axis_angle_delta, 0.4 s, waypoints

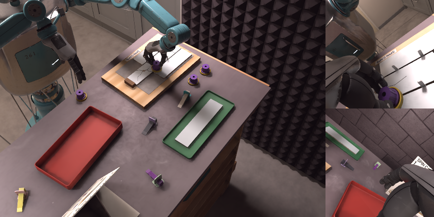R 508 -27 250, 0 0 -100, 100 0 0, 96, tips 15 -12 123, 21 106 124, 4 106 125. L 547 317 68, 0 0 -100, 93 36 0, 24, tips 15 -27 125, 24 -66 126, 7 -66 126. Base. Camera 1371 -375 1130, -47 40 -79, 69 73 -3

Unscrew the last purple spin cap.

right position: 0.1 0.0 0.0
left position: 0.1 0.1 -0.6; rotation: 0.46 -0.78 0.42 0.1; gripper: 0.5; thumb: 0.3 -2.6 -0.9; index: -0.2 1.4 -0.5; middle: -0.1 1.3 -0.6
base: 0.0 0.0 0.0
